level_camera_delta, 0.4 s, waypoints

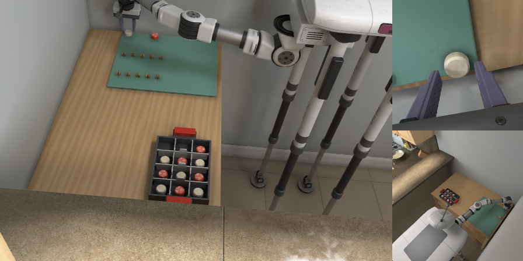R -223 1089 1606, -1 99 13, -100 -2 5, 42. Base. Camera 1140, 6 74 68, 100 -8 0

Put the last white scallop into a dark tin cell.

R501520499500500500500
